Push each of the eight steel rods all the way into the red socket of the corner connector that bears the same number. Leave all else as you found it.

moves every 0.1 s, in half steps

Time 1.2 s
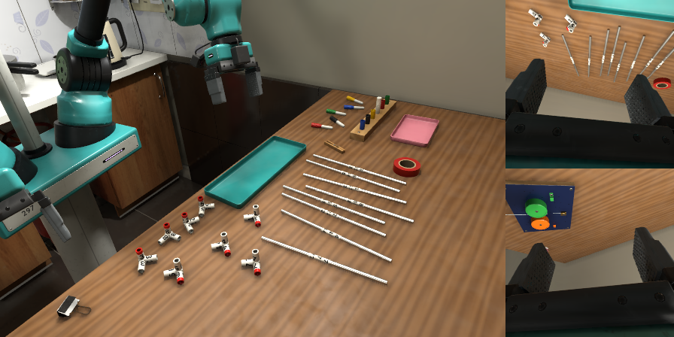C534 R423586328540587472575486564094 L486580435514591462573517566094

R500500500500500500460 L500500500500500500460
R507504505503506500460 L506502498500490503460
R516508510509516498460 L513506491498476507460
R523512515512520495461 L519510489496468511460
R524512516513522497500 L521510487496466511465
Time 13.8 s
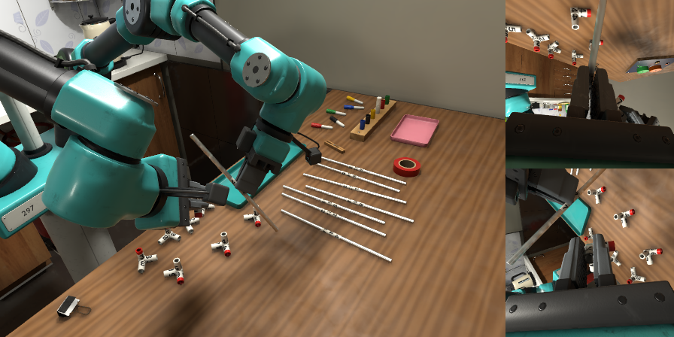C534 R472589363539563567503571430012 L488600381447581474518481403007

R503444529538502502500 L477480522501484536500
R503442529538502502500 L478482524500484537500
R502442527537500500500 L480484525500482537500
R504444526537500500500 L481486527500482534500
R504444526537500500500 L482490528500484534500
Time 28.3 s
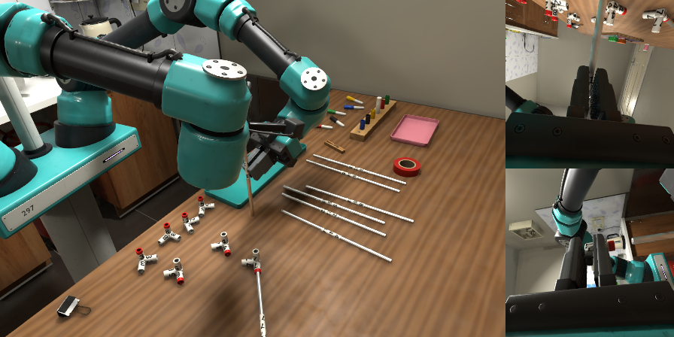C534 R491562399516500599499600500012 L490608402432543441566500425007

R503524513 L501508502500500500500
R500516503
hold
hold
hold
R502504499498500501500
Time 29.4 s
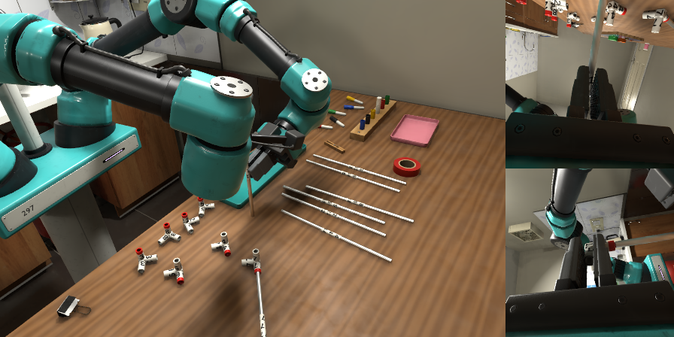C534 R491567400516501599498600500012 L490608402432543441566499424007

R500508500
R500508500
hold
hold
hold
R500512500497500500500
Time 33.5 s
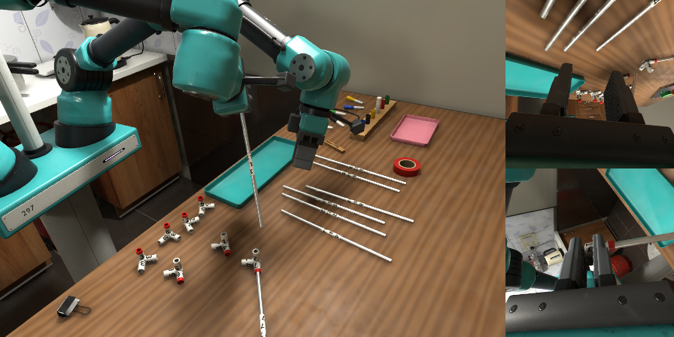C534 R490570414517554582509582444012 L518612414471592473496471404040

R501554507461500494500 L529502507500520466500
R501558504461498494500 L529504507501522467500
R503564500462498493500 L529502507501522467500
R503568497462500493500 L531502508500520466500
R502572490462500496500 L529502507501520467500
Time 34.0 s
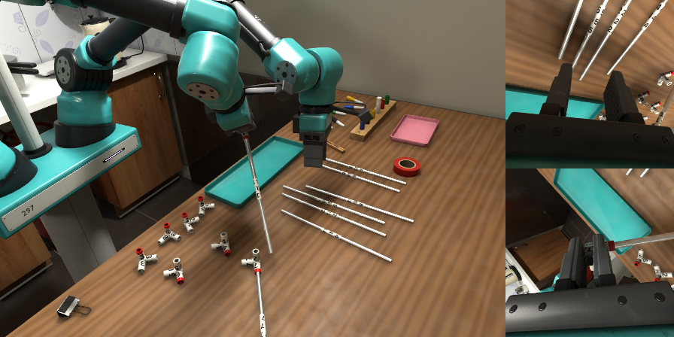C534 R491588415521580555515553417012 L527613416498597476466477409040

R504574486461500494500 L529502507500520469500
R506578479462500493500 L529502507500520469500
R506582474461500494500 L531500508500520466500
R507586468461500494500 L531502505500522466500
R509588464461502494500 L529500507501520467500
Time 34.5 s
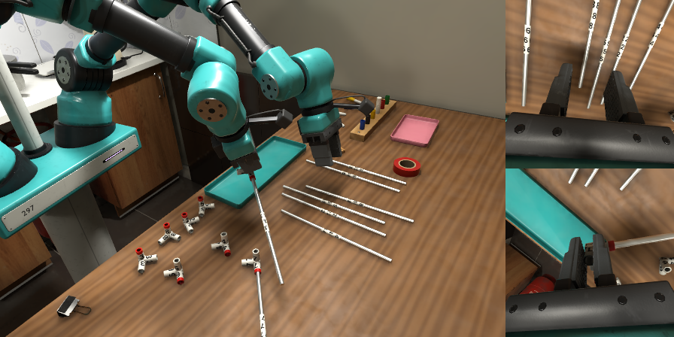C534 R492610408526593524518520404012 L535613418523594474443491418040

R508586459465502493500 L528502505501516473500
R508584459468500493500 L525502505499514477500
R504576471478500495500 L517502504501510486500
R503568485487500498500 L507500502500504494500
R501548492
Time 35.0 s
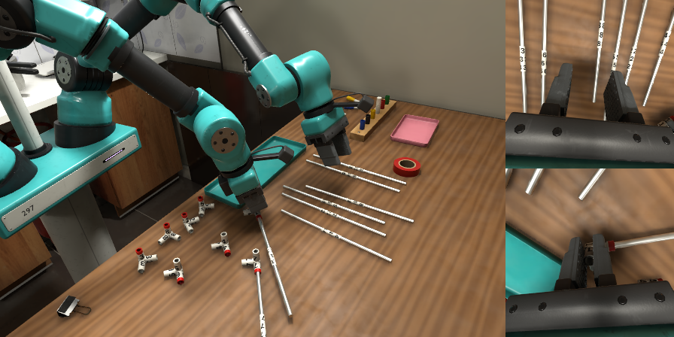C534 R494630401530595505519499402012 L539613419533590472436500423040

R500528497499502498515
R499510498
hold
hold
hold
hold
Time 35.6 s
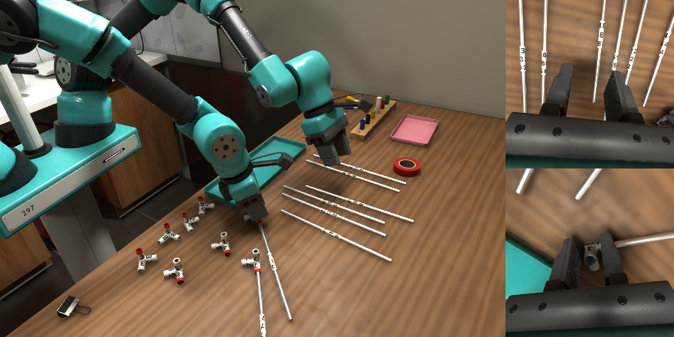C534 R493632401530595505518499402027 L539614419533590472436500423040

R497468500 L488508468
R490440495500500503513 L475518437
R468450472500498503500 L468522422
R447478450501494502500 L472520424
R434488435503492503500 L469522421
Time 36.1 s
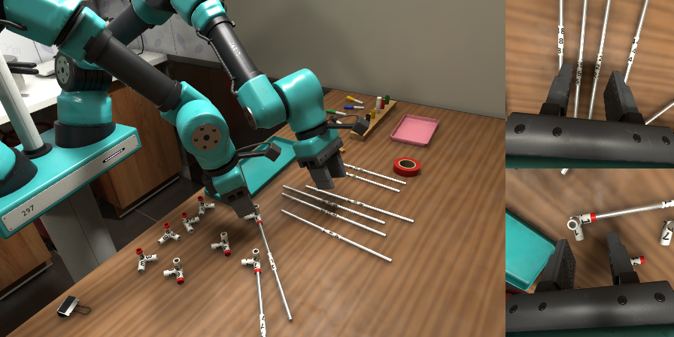C534 R485622393529595506521500402040 L533618402533590472436500423040

R436490437501494504500 L471524425
R437490435 L472524424
R442490441 L474522433
R463494463 L482516457
R486498486 L494506484
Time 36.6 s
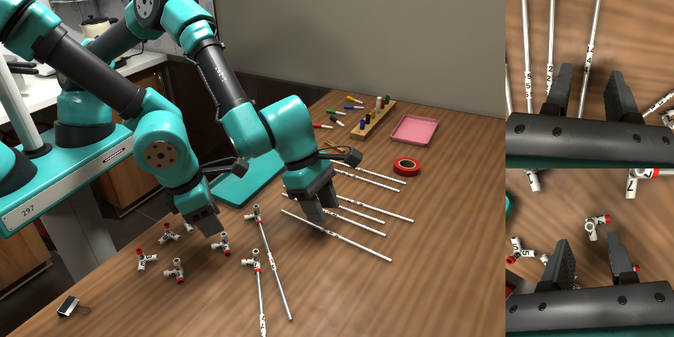C534 R472620380528596507523500403040 L527624386533590473436500423040

hold
hold
R515524503500500500487 L514520488499500498481
R526546506 L524538479
R522546505 L523540483
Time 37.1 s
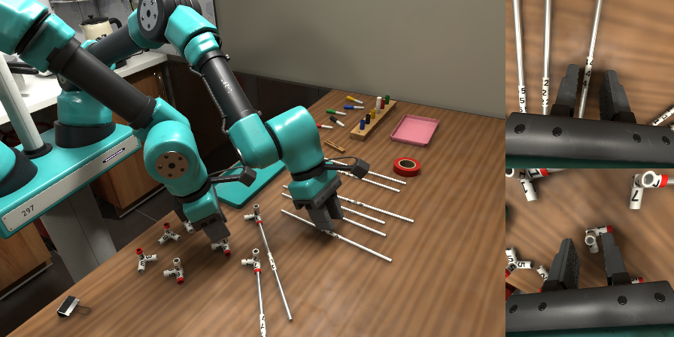C534 R475626381527596507523501403027 L530629383533590472436500423023

R513526502 L514522488
R508524504 L509520492
R507520502 L508520494
R506516500 L507516496
R503510500 L503512497
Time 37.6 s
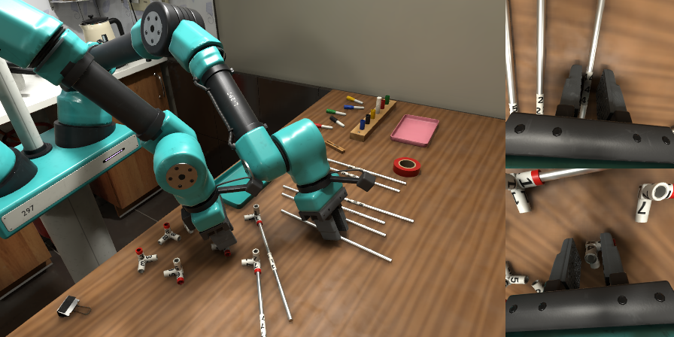C534 R477632381527596507523500403027 L532634381534590472436500423021

hold
L502502499
hold
R500500500500500500473 L502502499500500500479
hold
hold
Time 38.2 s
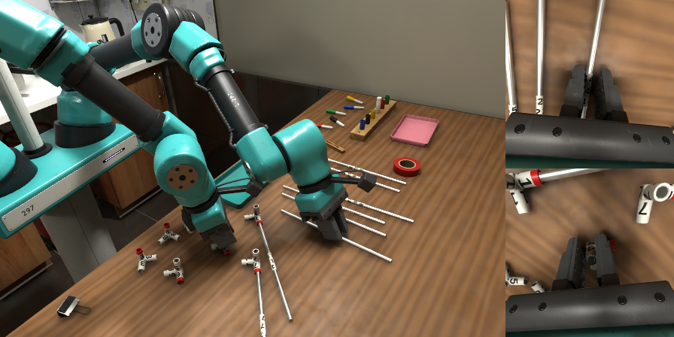C534 R477632381527596507523500403013 L532634381533590472436500423011

L500502500
hold
hold
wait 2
R500464500506502500500 L484468503502496509500
R499430498511502501500 L467436504504490517500
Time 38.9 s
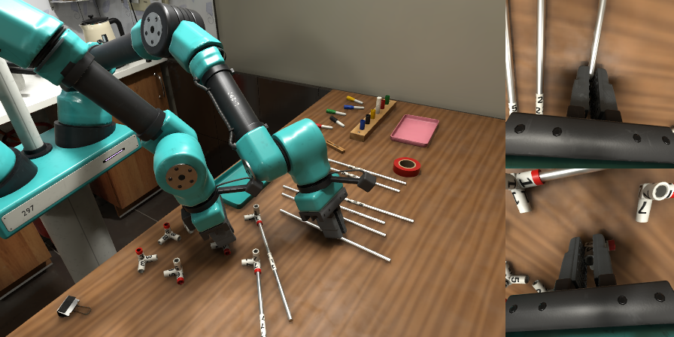C534 R477629381527596508522502402012 L531632382532591473437499423007

R497424500520502502500 L451432505506486526500
R498440501525504502500 L443454507507484533500
R498450504530506501500 L443462507506484535500
R497454503533506501500 L443462507506484535500
R498456501534504503500 L446462507507484536500
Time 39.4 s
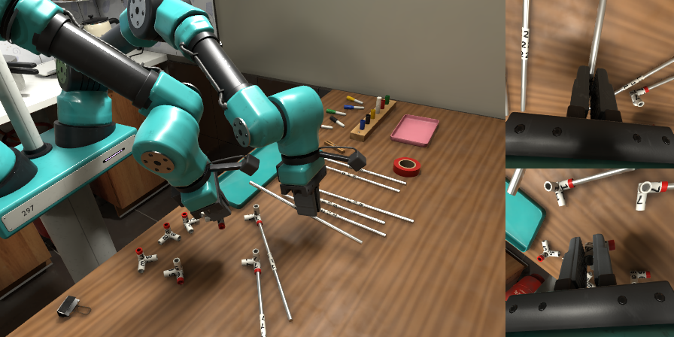C534 R477613381528592528517524405012 L517619383509598481450488414007

R498454501531504502500 L448462507507484536500
R498456501531504502500 L453466506507484536500
R497456500533504501500 L453466506507484536500
R497456500531504500500 L456468506509484535500
R499454498530506501500 L457468505507484533500
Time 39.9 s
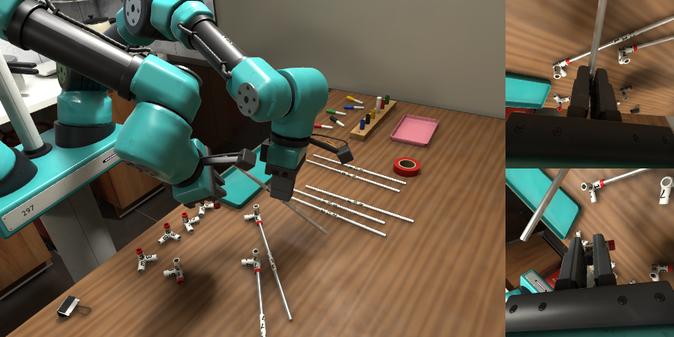C534 R476601382528580552513551415012 L504609386480597487469481407007

R500454500531506502500 L460470505507482536500
R498454501531504502500 L461470507507482536500
R497454500533504501500 L464472507507484536500
R499452498533506501500 L465472509506484535500
R497454497530506501500 L468476509506484535500
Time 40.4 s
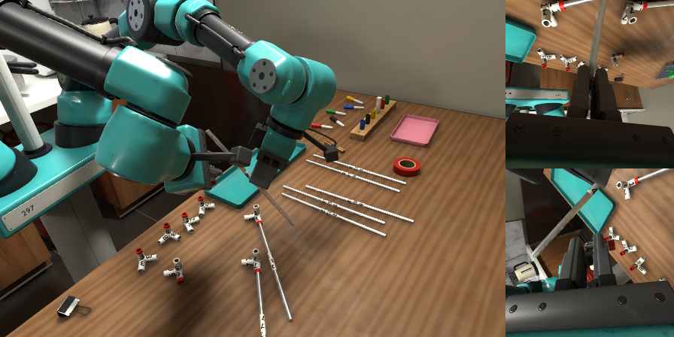C534 R476588382530563571508573432012 L494602387452587487491481402007

R497454497530504501500 L469476510507484536500
R499454498533504501500 L471480509507484536500
R499454498533506501500 L472480511507482536500
R497452497530506501500 L472482511507482536500
R499452498530504501500 L473486512506484535500
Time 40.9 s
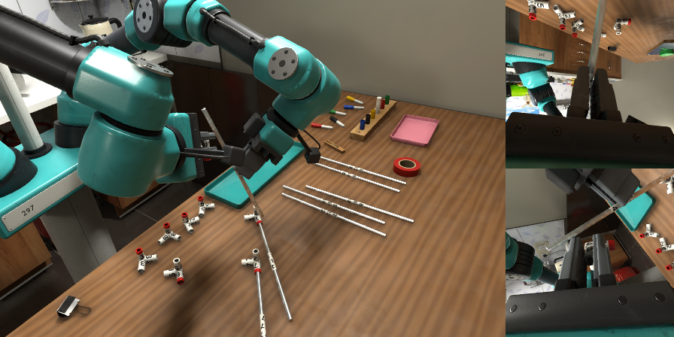C534 R475575381534541585504589455012 L486597390429568483512487402007

R497452497530504501500 L476488515506484535500
R497454497533506501500 L478490514506484535500
R500454500533506501500 L479504513506486532500
R503458503530504501500 L483522511505488527500
R506464513530504501500 L491536508503492516500
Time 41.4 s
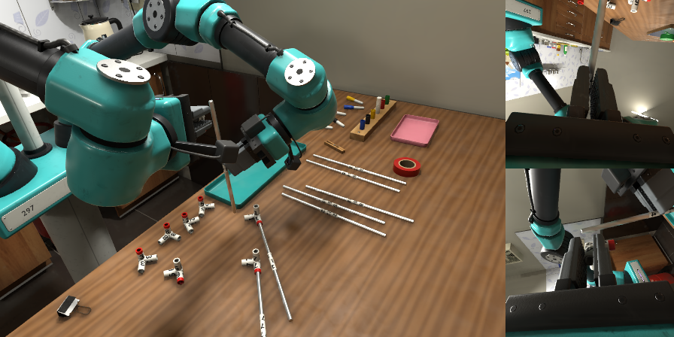C534 R475564381537519591501598479012 L481597393416548476526498404007

R512474527530506501500 L497546503
R521496543524504501500 L500550500
R523514549516502500500 L502546499
R516524534508502501500 L500528500
R507528518
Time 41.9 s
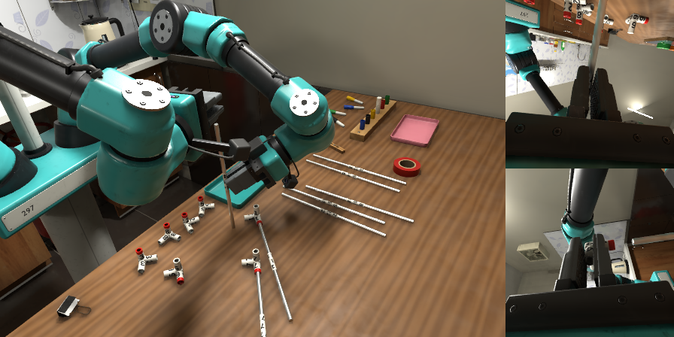C534 R480562391541500591500600500012 L480608394414544474529500404007

R502518506 L500506500
hold
hold
R499504498500500503500
R497508497
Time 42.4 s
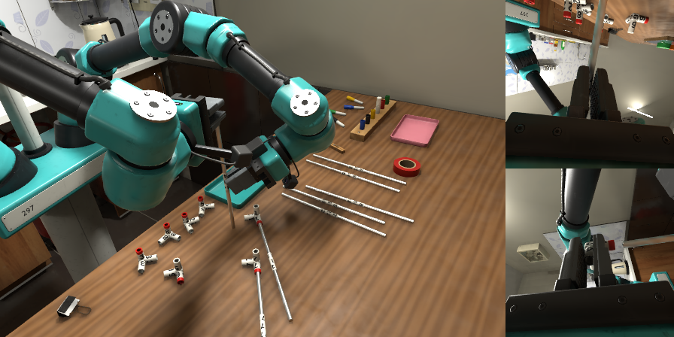C534 R480565391541500591499600501012 L480608394414544474529500404007

R497508497
R500508500
R502508499
R502508499
R500508500
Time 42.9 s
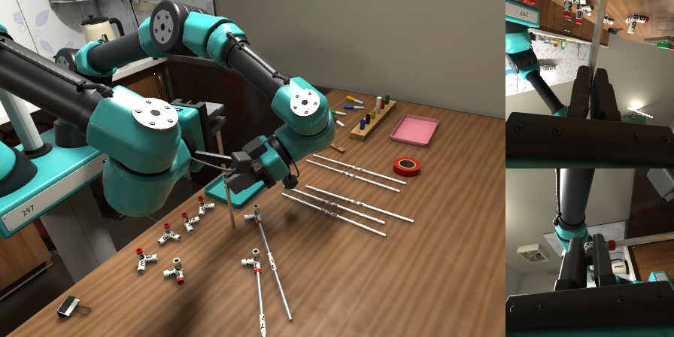C534 R480567391541500591499600501012 L480608394414544474529500404007

R500508500
R500506500498500501500
R500502500
hold
hold
R500512500
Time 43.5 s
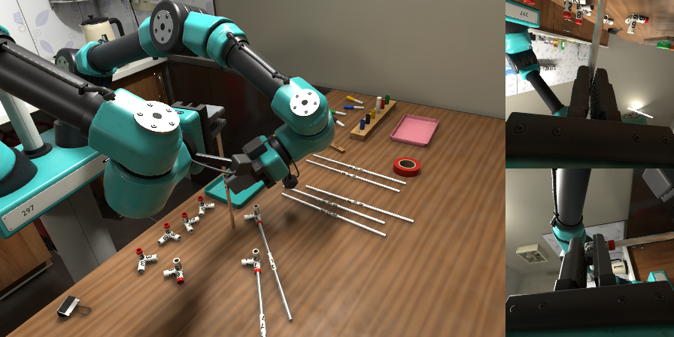C534 R480568391541501591498600500012 L480608394414544474529500404007

R501522502497500500500
R501526504494500502500
R501520504493500504500
R501518504490500503500
R500518503490500503500
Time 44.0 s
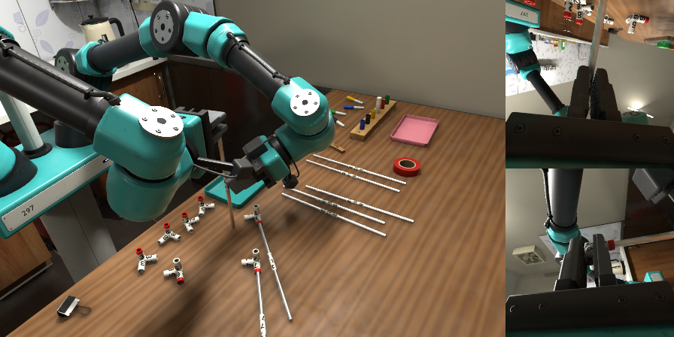C534 R480571391541503591498600498012 L480608394414544474529499404007

R500514503491500502500
R501514504493500504500
R501516504
R501518502498498501500
R500518500
